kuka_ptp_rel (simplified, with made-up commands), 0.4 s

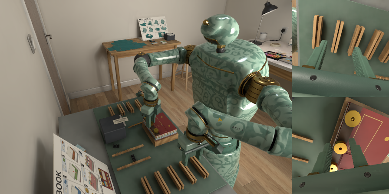R joints 106 12 -92 93 124 -107 -8, 503 -2 95, 1 -1 -100, -84 -54 0, 34. L joints 111 63 -92 118 131 -112 1, 472 289 130, 0 0 -100, 100 0 0, 50. Torso joints 194. Base. Camera 799 627 699, -33 -77 -54, -91 41 -2

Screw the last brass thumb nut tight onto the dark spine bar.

R: PTP_REL {A1 -6.64, A2 -0.17, A3 8.21, A4 0.07, A5 -0.84, A6 -10.19, A7 -46.77}
